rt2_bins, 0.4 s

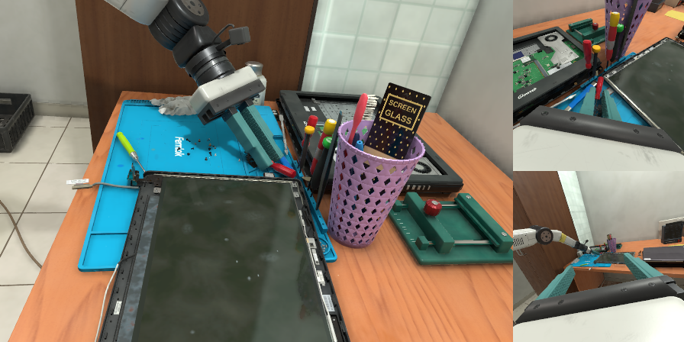R 562 -24 256, 30 95 -7, 95 -30 1, 110. L 746 701 23, 77 5 -63, -5 -99 -13, 16. Camera 1041 243 343, -48 69 -54, 77 62 12

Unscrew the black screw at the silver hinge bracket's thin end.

0 128 128 128 128 128 128 0 128 128 128 128 128 128 255
